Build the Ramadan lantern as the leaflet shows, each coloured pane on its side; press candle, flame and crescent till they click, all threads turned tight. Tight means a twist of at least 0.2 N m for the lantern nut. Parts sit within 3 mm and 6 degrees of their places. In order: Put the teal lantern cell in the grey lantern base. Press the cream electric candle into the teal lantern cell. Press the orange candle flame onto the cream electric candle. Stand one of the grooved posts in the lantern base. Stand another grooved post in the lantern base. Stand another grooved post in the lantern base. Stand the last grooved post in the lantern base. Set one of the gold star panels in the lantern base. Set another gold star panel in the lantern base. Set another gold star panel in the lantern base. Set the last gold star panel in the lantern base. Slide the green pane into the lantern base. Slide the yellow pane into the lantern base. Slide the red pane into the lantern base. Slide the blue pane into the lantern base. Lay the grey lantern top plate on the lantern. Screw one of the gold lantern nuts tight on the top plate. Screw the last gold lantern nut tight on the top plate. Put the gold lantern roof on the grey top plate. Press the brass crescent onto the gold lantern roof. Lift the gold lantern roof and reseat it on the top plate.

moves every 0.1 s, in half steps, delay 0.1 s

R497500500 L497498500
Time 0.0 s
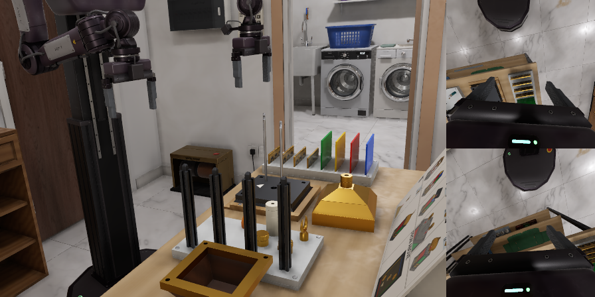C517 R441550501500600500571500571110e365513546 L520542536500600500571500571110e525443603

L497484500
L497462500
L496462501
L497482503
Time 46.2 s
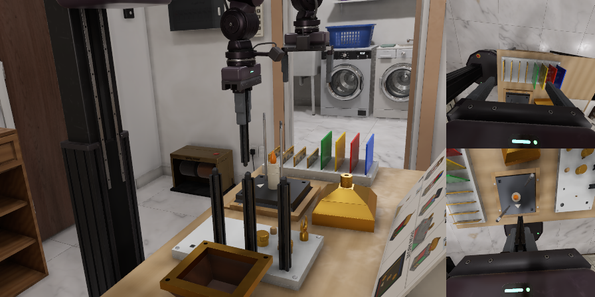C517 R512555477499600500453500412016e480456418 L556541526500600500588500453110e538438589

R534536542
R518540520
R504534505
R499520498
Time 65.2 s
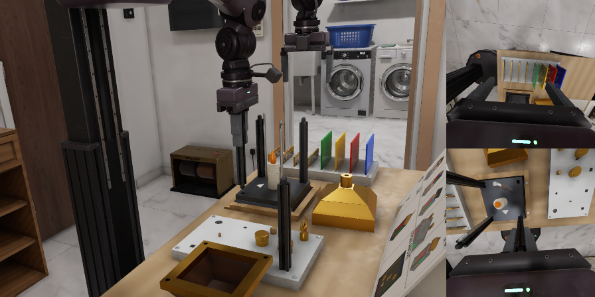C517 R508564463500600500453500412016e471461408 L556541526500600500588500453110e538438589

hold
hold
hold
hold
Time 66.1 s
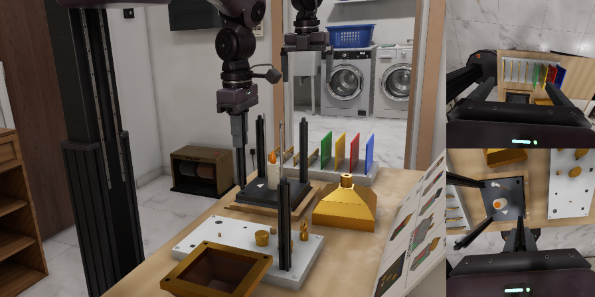C517 R507565463500600500453500412016e471461408 L556541526500600500588500453110e538438589

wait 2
R497508499
R497518499499500498500
R497520499
R497518499
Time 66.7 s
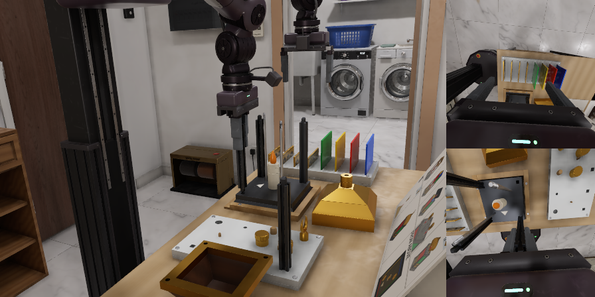C517 R508567463500600500453500412016e470462409 L556541526500600500588500453110e538438589

R497510499
R497502499
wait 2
R497498499500500500512
hold
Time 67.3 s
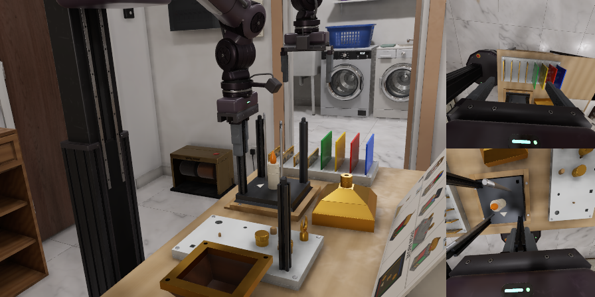C517 R508569463501600500453500412016e470463409 L556541526500600500588500453110e538438589

hold
hold
hold
hold
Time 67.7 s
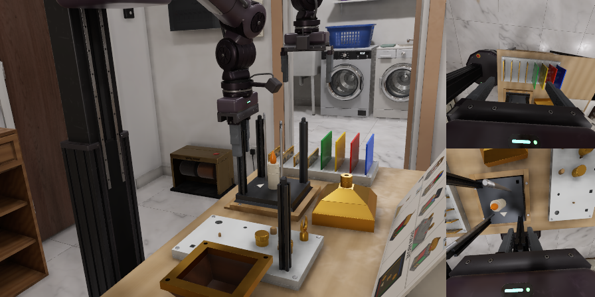C517 R508569463501600500453500412028e471463409 L556541526500600500588500453110e538438589

R497488499
R497470499
R497444499
R498418496
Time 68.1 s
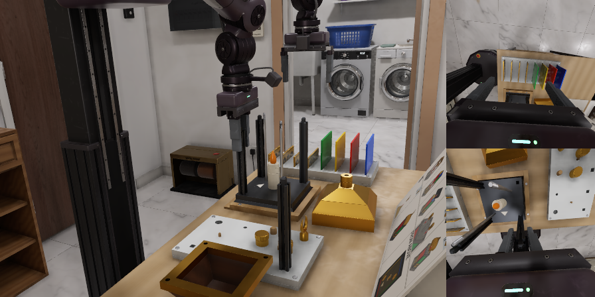C517 R508565463501600500453500412028e470462409 L556541526500600500588500453110e538438589

R501412482e497446479
R503428459e485452472
R510454434500500500503e471466465
R514482410e465478466
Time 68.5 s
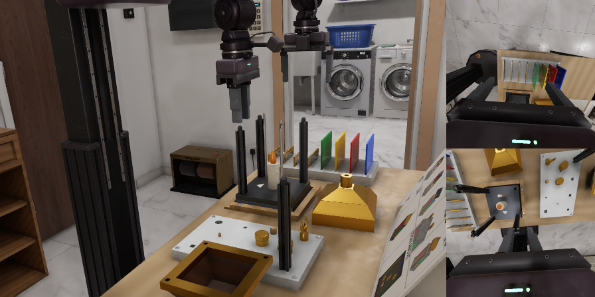C517 R509548457501600500453500412028e468452403 L556541526500600500588500453110e538438589

R518502395
R518510391
R517510393
R519510392500500500500
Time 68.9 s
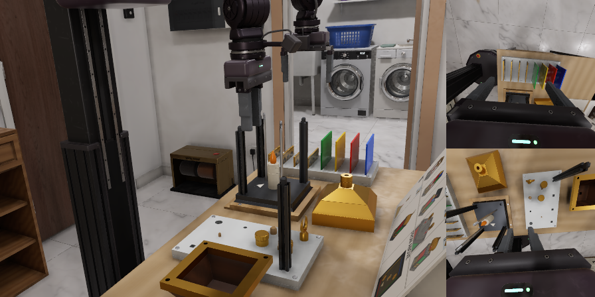C517 R513548434501600500453500412031e459448395 L556541526500600500588500453110e538438589

R517510393
R518512395
R518512395500500500503
R518510395
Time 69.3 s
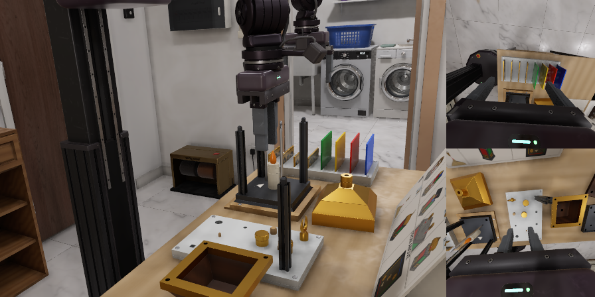C517 R518551410500600500453500412031e454447392 L556541526500600500588500453110e537438590

R516508409
R511506433
R506502460
R501500482
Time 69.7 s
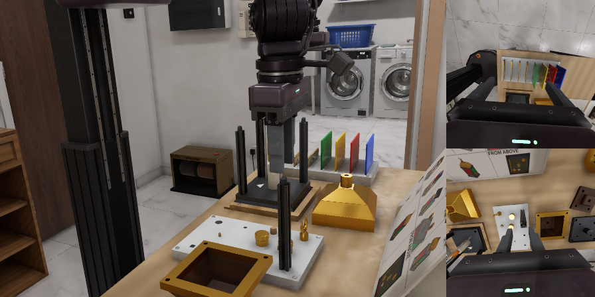C517 R522553392500600501453501412034e455448393 L556541526500600500588500453110e537438590

hold
hold
hold
hold
hold
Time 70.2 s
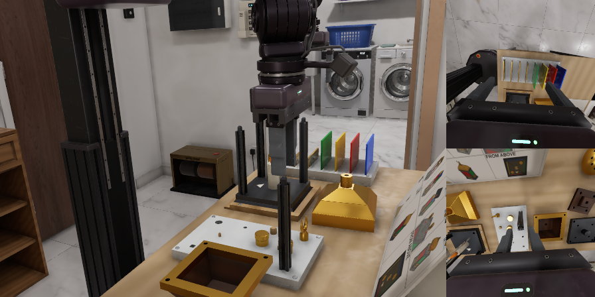C517 R522553391500600500453500412034e456448393 L556541526500600500588500453110e537438590

hold
R497498503
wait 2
R498498501
hold
R496502502
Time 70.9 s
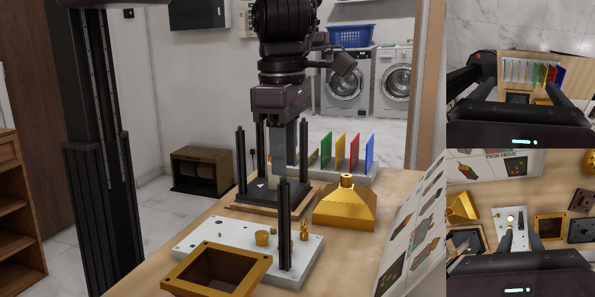C517 R522553391500600500453500412034e456448393 L556541526500600500588500453110e537438590

R496522502
R496544502
R498556501e525528522
R497558499
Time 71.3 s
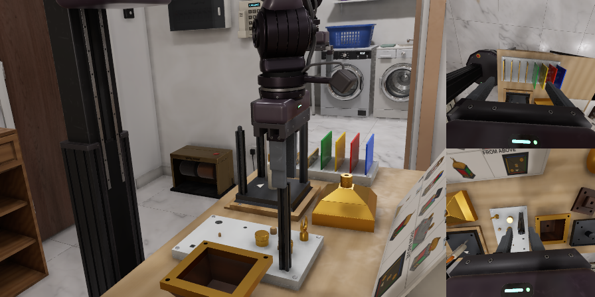C517 R522560391500600501453501412034e457451394 L556541526500600500588500453110e537438590

R498556501
R496550502
R496528500
R496508500
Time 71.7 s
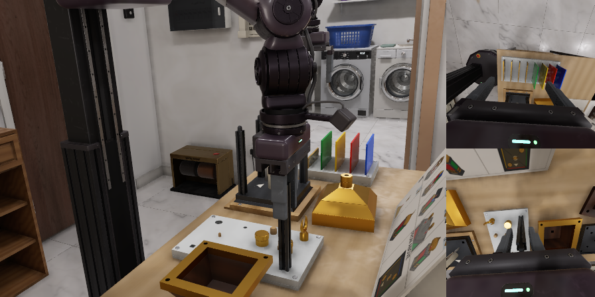C517 R522572391500600501453500412034e461458398 L556541526500600500588500453110e537438590

hold
R496498502500500500466
hold
hold
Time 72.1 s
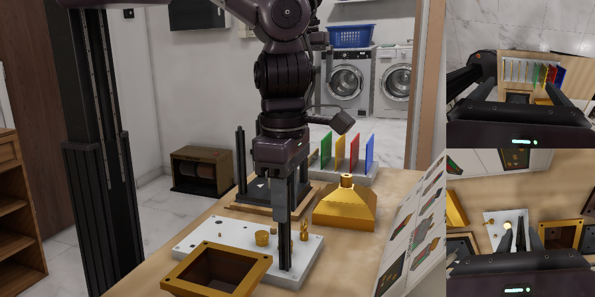C517 R522572391500600501453501412034e461459399 L556541526500600500588500453110e537438590

hold
hold
hold
hold
hold
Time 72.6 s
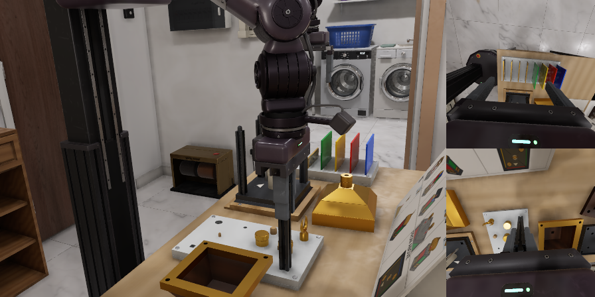C517 R522572391500600500453500412016e461459399 L556541526500600500588500453110e537438590

R496482502 L480504500500500500464
R496464502 L461512500500500500460
R500444509 L440528499500500500460
R498432521 L425542499500500500460
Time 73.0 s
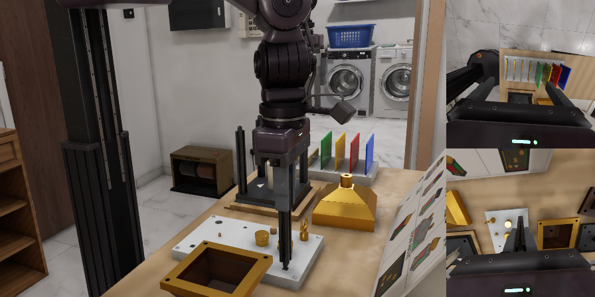C517 R522565392500600500453501412016e459454396 L549544525500600500588500453100e537440590

R503434540 L427558498499500498460
R508450560 L437574498499500498460e510534474
R512472580 L456588500500500500460e513536466
R514488595 L474594501500502500463
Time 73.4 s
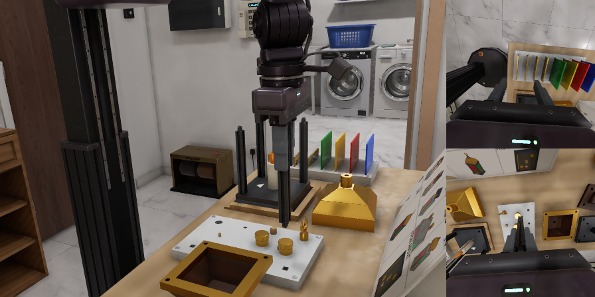C517 R523555401500600500453500412016e458449394 L536558525500600500588500453050e538445588

R517496600 L487594501
R514498599 L494588501
R512498600 L496568502
R512500598 L496544500
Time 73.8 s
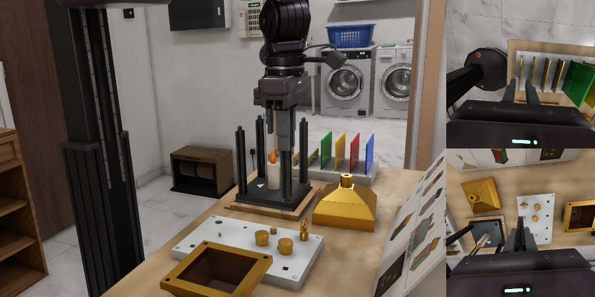C517 R527554423500600500453500412016e464451399 L534578525500600500588500452020e539456580

R513502595 L496522500
R513508591
R511524576e540516550
R508536556e531520545
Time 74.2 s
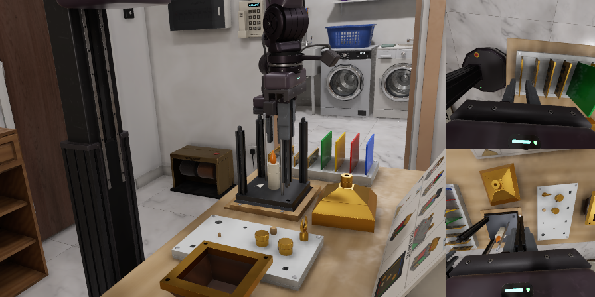C517 R531556444500600500453500412016e472454408 L534583525500600500588500452020e539460578

R503538531
R498532510
R496518500499500498500 L497498499
R497506499
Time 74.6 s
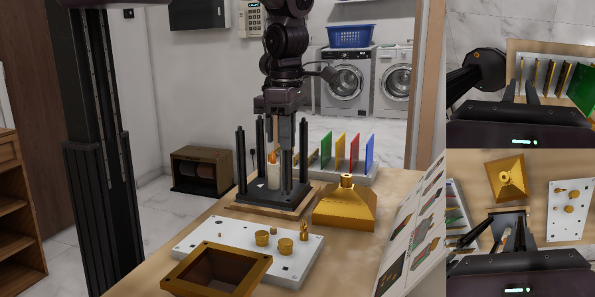C517 R532564450500600500453500412016e477458415 L534582525500600500588500452020e539460578

hold
hold
hold
hold
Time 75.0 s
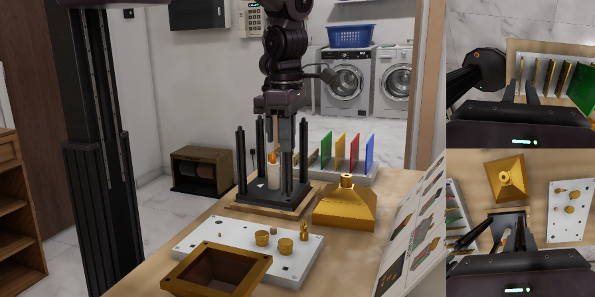C517 R532565450500600500453500412016e477459415 L534582525500600500588500452020e539460578

hold
hold
R495498498
R494498496 L497498499
hold
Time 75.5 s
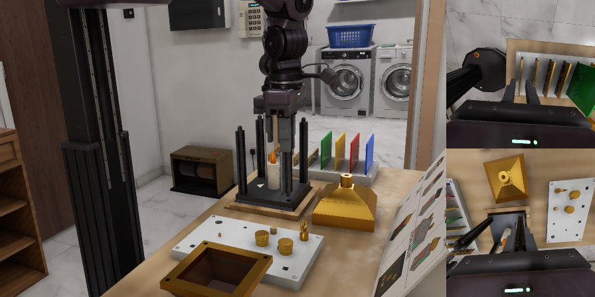C517 R532565450500600500453500412016e477459415 L534582525500600500588500452020e539460578

hold
hold
R497506499
R497516499
R497520499
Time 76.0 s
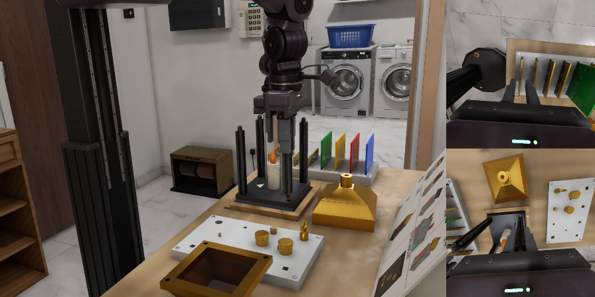C517 R532566449500600500453500412016e477459415 L534582525500600500588500452020e539460578

R497518499
R497510499
R496502500
hold
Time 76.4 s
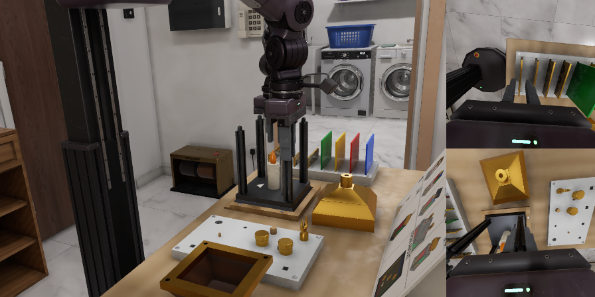C517 R532569450500600500453500412016e477461416 L534582525500600500588500452020e539460578

hold
R497498499500500500512
hold
hold
hold
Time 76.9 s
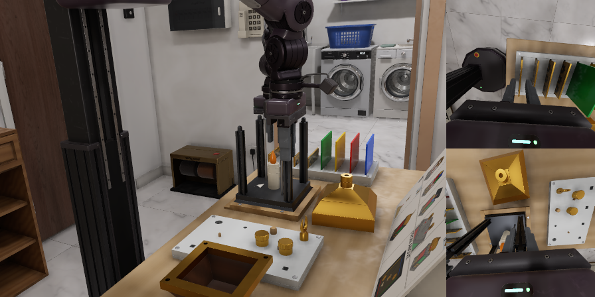C517 R532569450500600500453500412025e477461417 L534582525500600500588500452020e539460578

R497496499 L497500499
R497480499 L497514499
R496458500 L497528499e502514479
R495432498 L497534499e501518478
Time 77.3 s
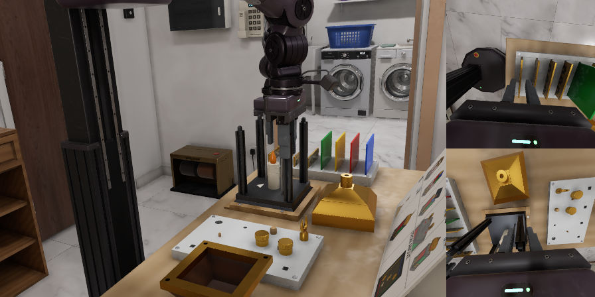C517 R532566450500600500453500412028e477461416 L534585525500600500588500452020e539460578

R493416494 L497532499500500500480e499520478
R486418478 L497518499
R477432460
R465456437
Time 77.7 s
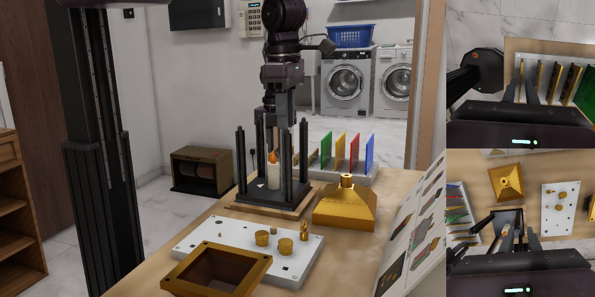C517 R530549446501600500453500412028e474452409 L534591525500600500588500452020e539464574

R456478417
R451492408 L497498499
R451500406
R450502409
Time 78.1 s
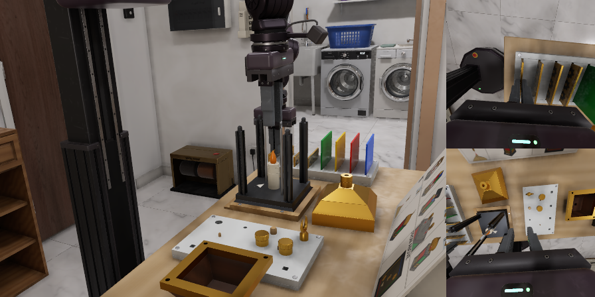C517 R521545428501600500453500412028e462447397 L534590525500600500588500453003e539464574

R450500409
R452498410
R454500413e447486476
R462500431
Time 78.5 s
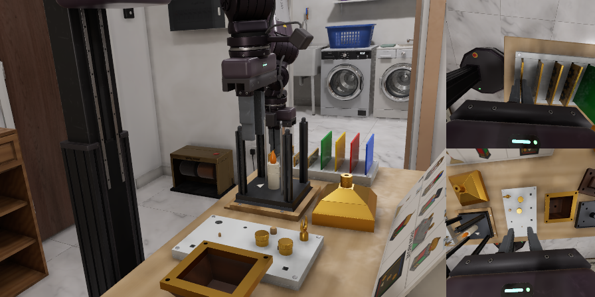C517 R511545408501600500453500412028e448445388 L534590525500600500588500453003e539464574

R474498452
R487498475
hold
hold
